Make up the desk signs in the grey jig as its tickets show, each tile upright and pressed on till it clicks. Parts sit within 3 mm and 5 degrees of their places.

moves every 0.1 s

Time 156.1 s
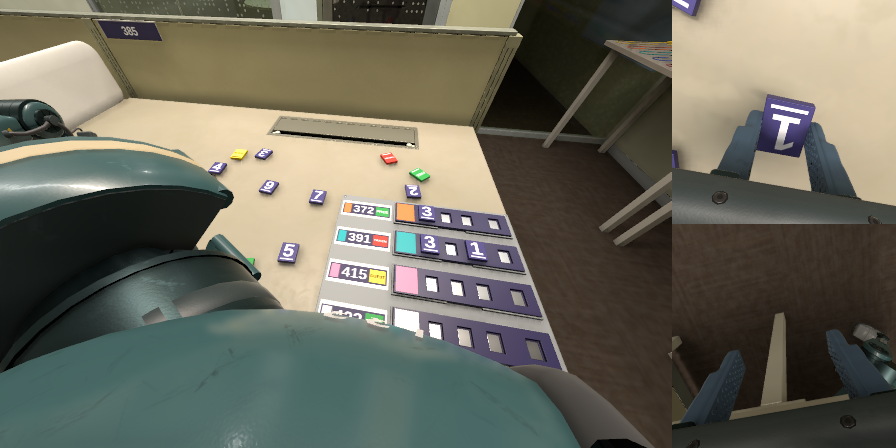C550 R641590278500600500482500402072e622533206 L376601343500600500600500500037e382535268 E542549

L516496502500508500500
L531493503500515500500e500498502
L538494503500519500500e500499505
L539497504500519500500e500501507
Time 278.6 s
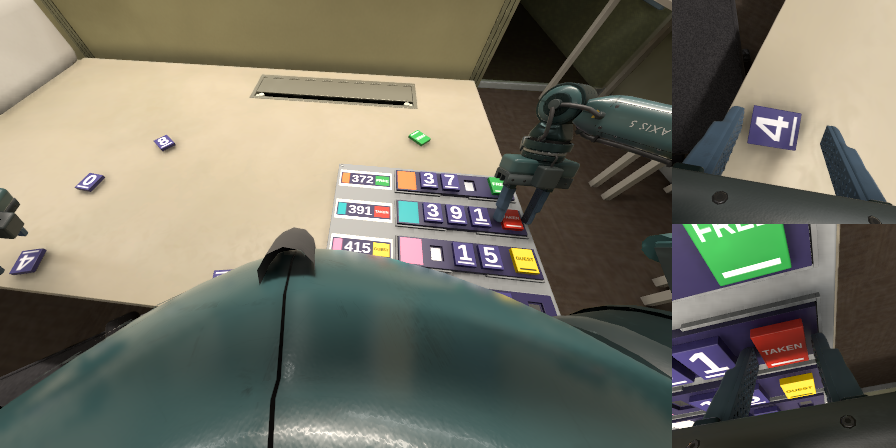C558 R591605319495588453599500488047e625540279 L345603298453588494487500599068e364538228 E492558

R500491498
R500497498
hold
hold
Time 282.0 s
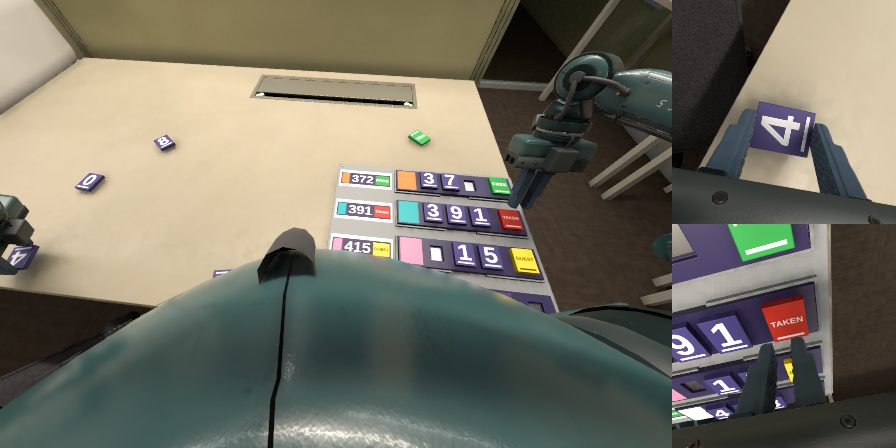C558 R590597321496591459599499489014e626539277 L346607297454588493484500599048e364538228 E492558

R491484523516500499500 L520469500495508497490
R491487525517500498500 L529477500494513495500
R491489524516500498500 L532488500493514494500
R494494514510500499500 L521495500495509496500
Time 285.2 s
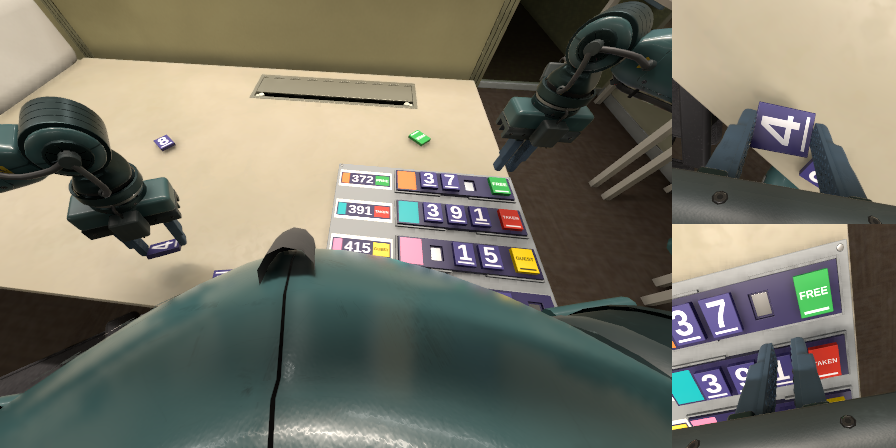C558 R583588339500600500599500488014e626537278 L422596298488599493590514541048e369540257 E492558

L537500500498518493500
L537500501499517494500
L537500501500517494500
L537500501500518493500
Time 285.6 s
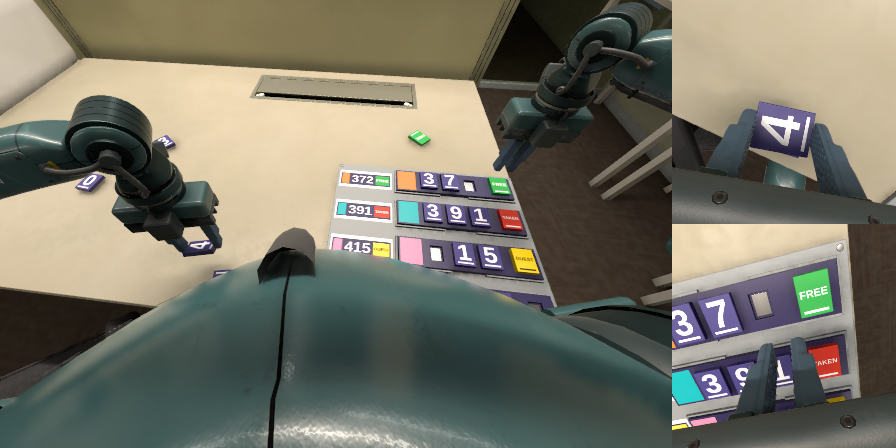C558 R583588339500600500599500488014e626537278 L439596299496600493599505516048e374542268 E492558

L537500501500518493500
L537500501500518493500
L537500501500518494500e518502524
L537499501501518494500
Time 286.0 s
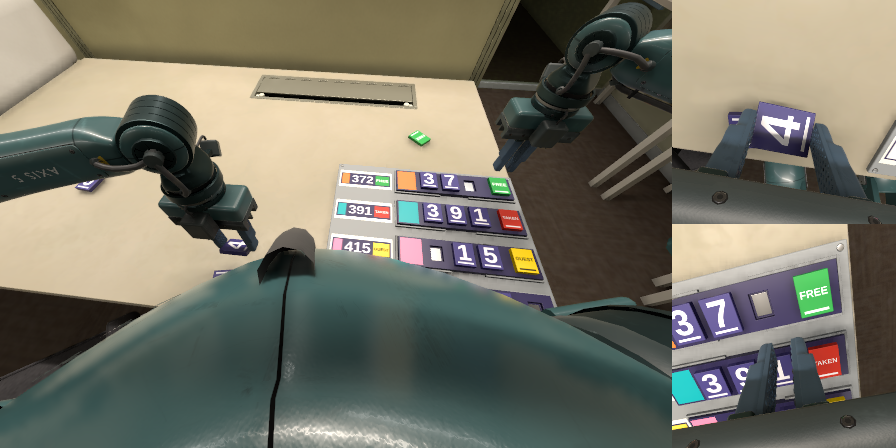C558 R583588339500600500599500488014e626537278 L457596299505600493599494485048e382545278 E492558

L537499501502517494500
L537500501502517493500
L537500501502518493500
L537500501502518494500
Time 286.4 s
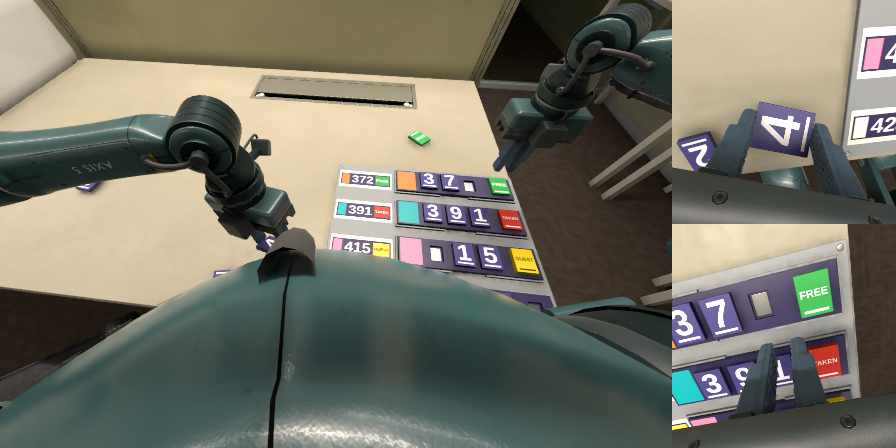C558 R583588339500600500599500488014e626537278 L474596300513599494590486459048e391547288 E492558

L537500501502517494500
L536500500503517493500
L537500500504518493500
L537500501504518494500
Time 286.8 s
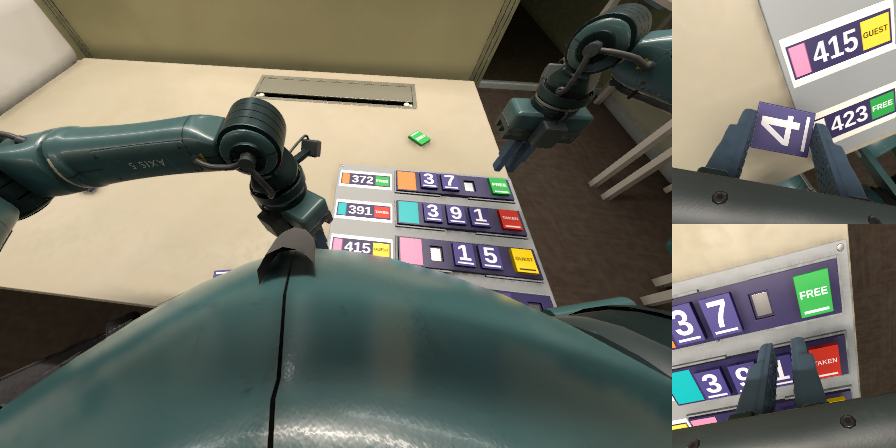C558 R583588339500600500599500488014e626537278 L490596300520598494574481436048e403549295 E492558

L537500501504517494500
L537500501504517493500
L537500501505517493500
L537499501505517494500
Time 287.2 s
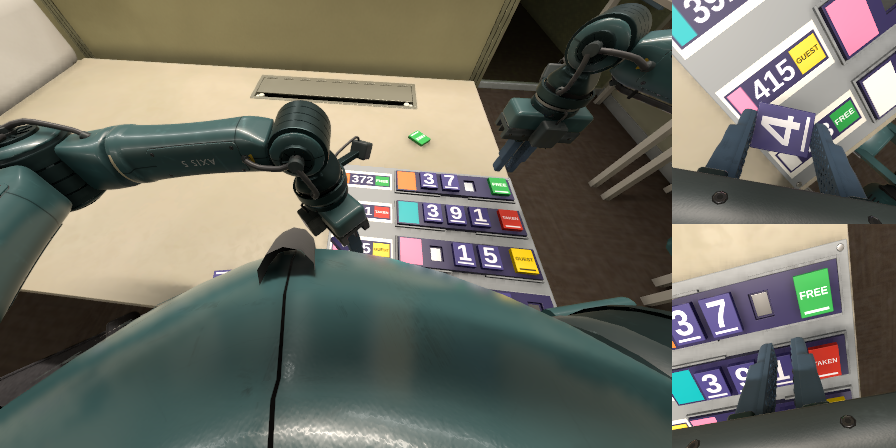C558 R583588339500600500599500488014e626537278 L506596300528596494553479418048e414552300 E492558

L537499501505517494500
L537500501506517493500
L537500501507517493500
L537500500507516494500
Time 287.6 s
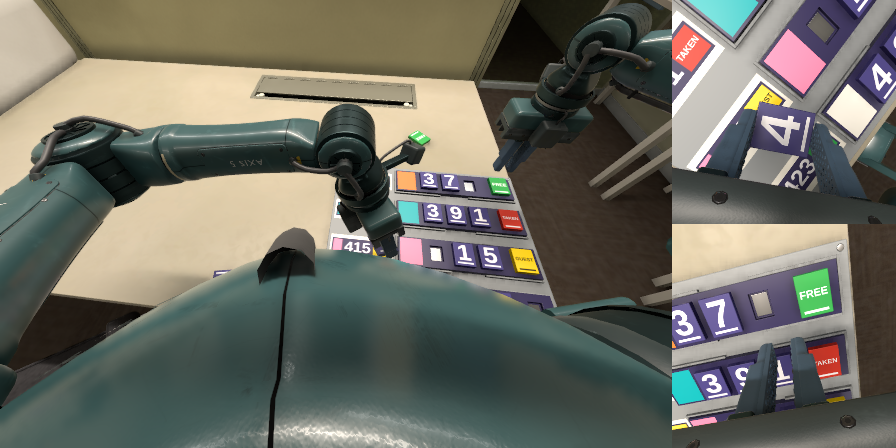C558 R583588339500600500599500488014e626537278 L523596301535593495528484405048e427553304 E492558

L537500501507516494500
L537500501507516493500
L537500501507516493500
L535502500507515494500
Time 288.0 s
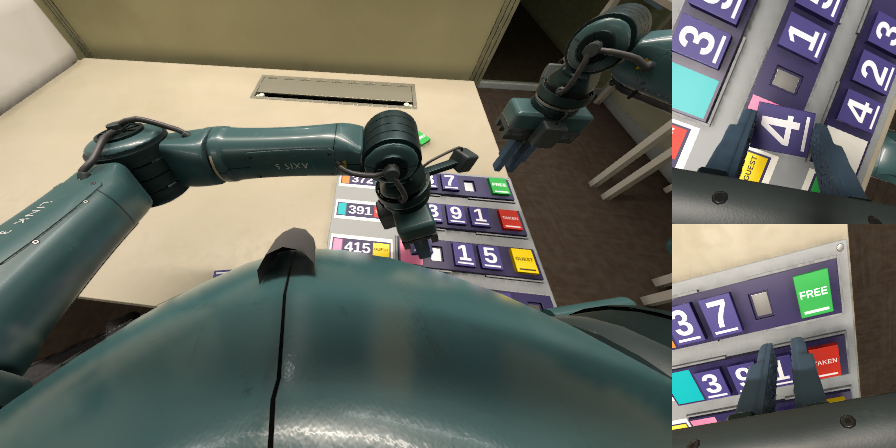C558 R583588339500600500599500488014e626537278 L539596301543590495503493400048e439554305 E492558

L531505500507514495500
L523508501505510496500
L515509501503506497500
L507506500
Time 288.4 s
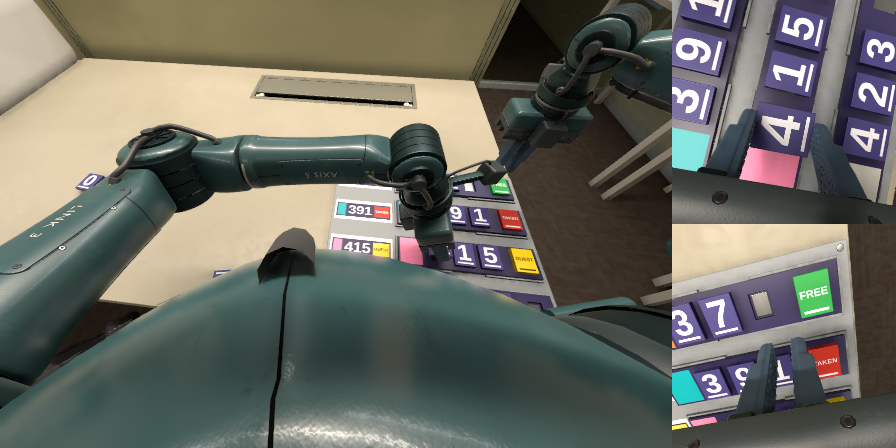C558 R583588339500600500599500488014e626537278 L547599301546588495490499401048e447556304 E492558

L502503500
L500501500500500500500
hold
hold
L502506500500501500500
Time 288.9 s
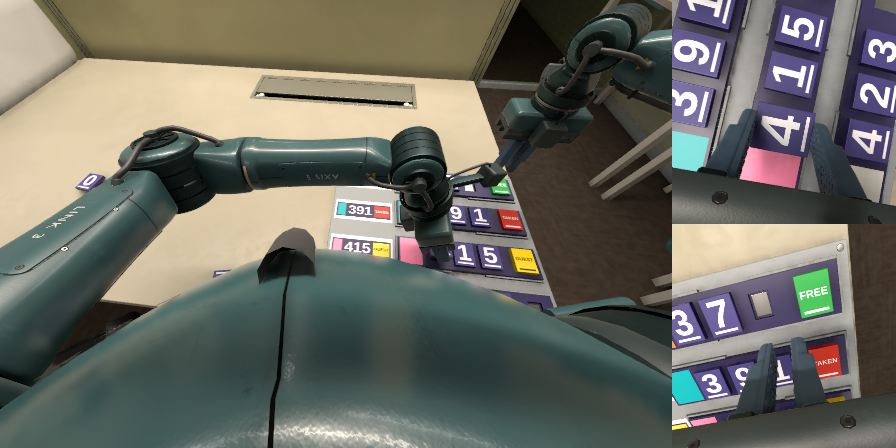C558 R583588339500600500599500488014e626537278 L548600301547588495489500401048e447556304 E492558

L504512500
L504514500
L502512500
L501508500
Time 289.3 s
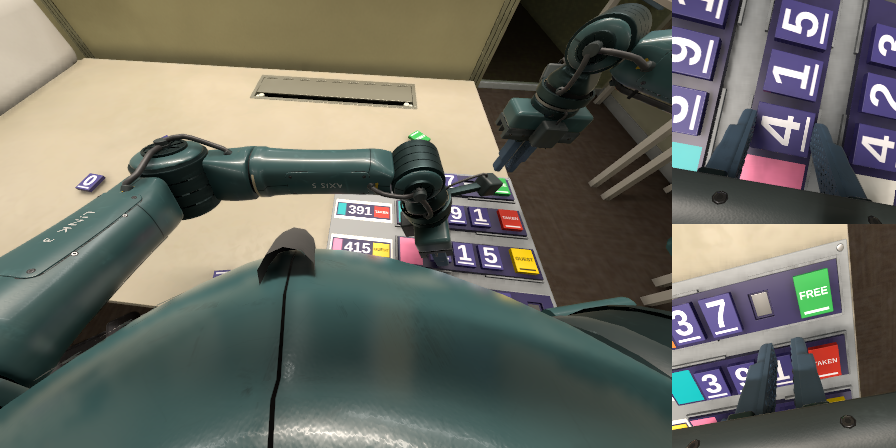C558 R583588339500600500599500488014e626537278 L549605301546588494488500401048e448559303 E492558

L500505500
L499505500
L499508501500500501500
L498515501499500503500
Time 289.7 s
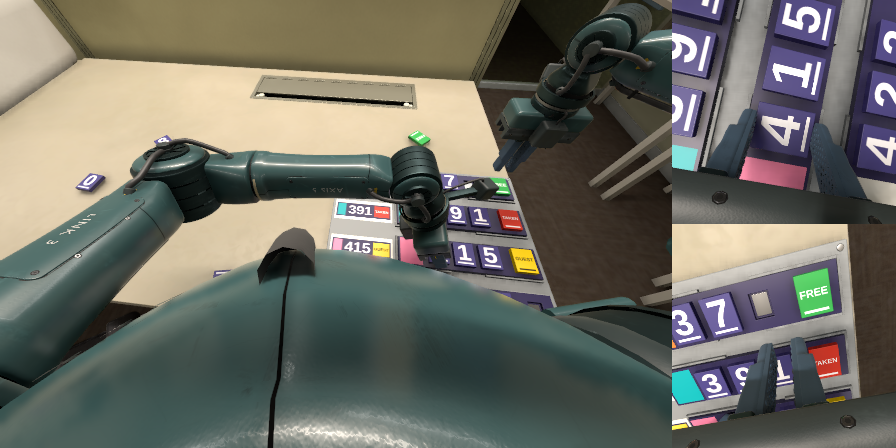C558 R583588339500600500599500488014e626537278 L549607301547588494488500401048e448560303 E492558

L497523502499500505500
L497524502
L496524502500499505500
hold
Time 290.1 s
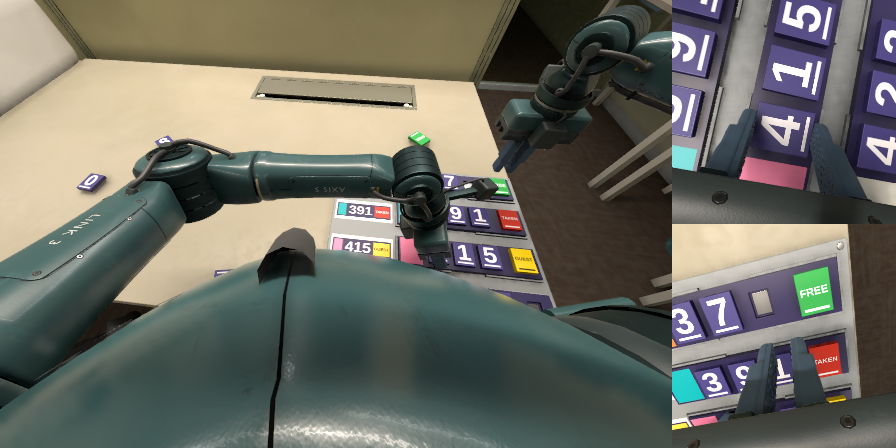C558 R583588339500600500599500488014e626537278 L550608302546589494488499401048e449560303 E492558

hold
L498512501500500502500
L500502500501500500500
L500499500
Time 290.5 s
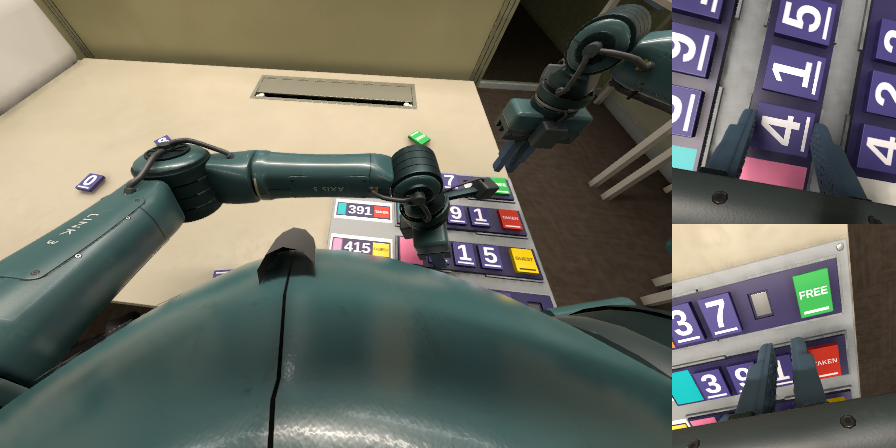C558 R583588339500600500599500488014e626537278 L549607301546589494488499401048e448559303 E492558

R500499500 L500497500
hold
L500497500500500499500
hold
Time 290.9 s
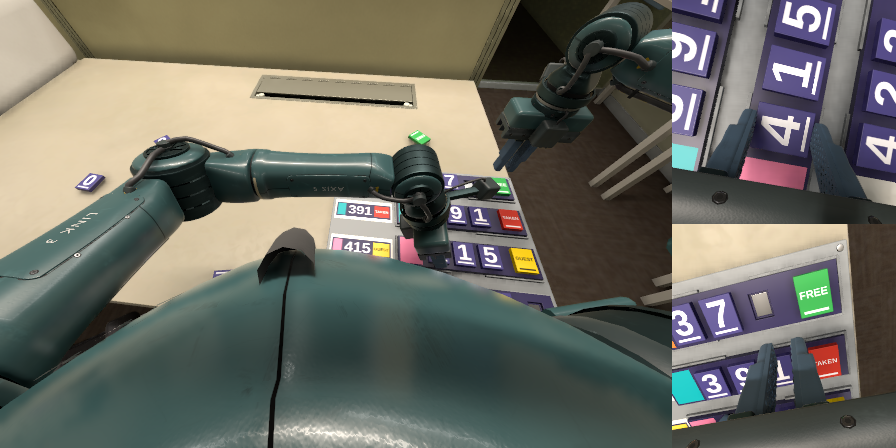C558 R583588339500600500599500488014e626537278 L549607301546589494488500401048e449559303 E492558

L501498500
hold
hold
L500500500
L500502500500500499510
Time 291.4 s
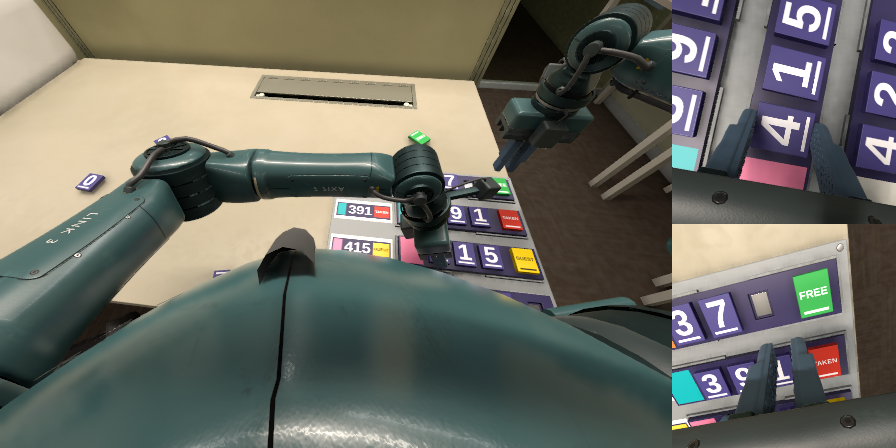C558 R583588339500600500599500488014e626537278 L549607301546589494488500401048e449559303 E492558

hold
hold
hold
L500499500
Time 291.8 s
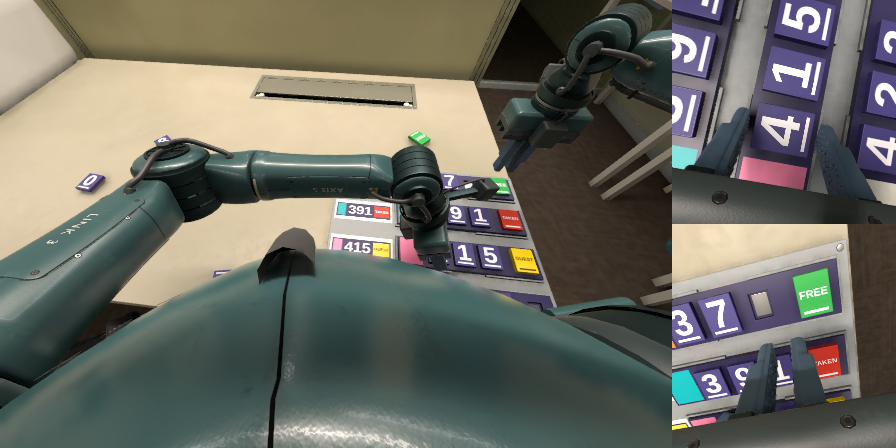C558 R583588339500600500599500488014e626537278 L550607301547588494488500401058e448559303 E492558

L499492500
L497483502500500501500
L489475510500500503500
R499500500500500500540 L479470518500500504500
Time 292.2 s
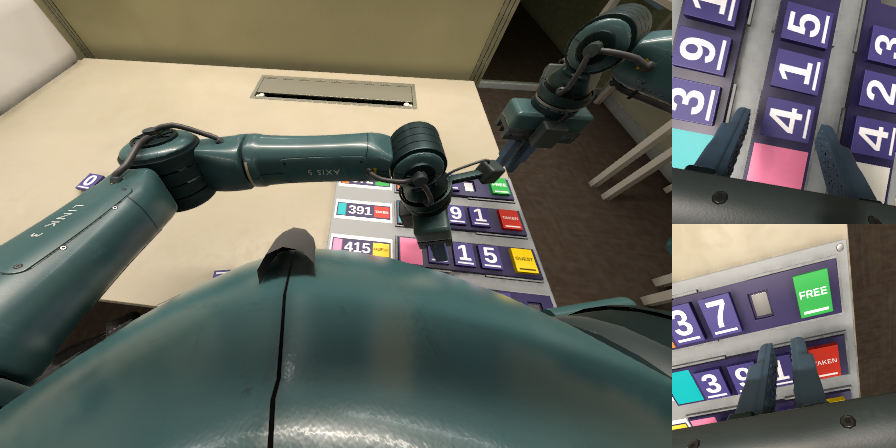C558 R583588339500600500599500488014e626537278 L546599304544589494489499401058e447555304 E492558

R492501497500502501540 L469471527501500506500
R482501493500505501540 L463476532501500507500
R470502489500509501540 L461479534501500508500
R461503485500512502533 L460481535501500508500
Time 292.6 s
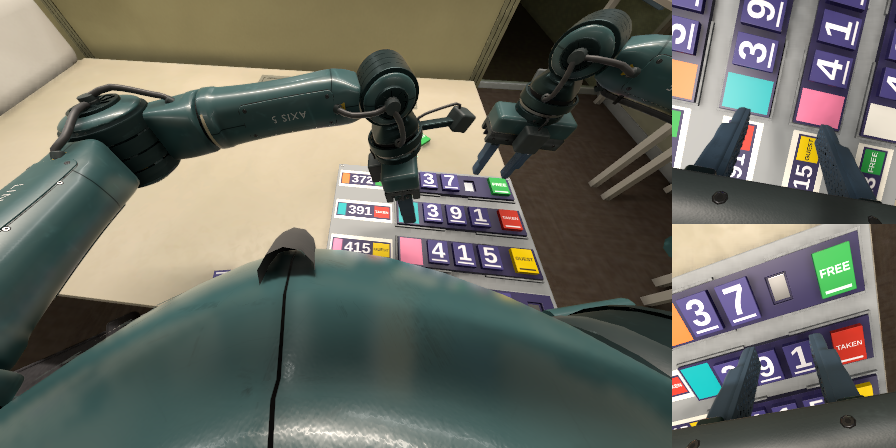C558 R576589336499600500598501481044e625537279 L532589316536593495489500401058e438546306 E492558

R454503482499513503500e493500516 L459481535501500508500
R450503481499514504500 L459481535501500509500
R448503480499515503500 L460481536501500509500
R448504480499515503500 L460482536501500508500
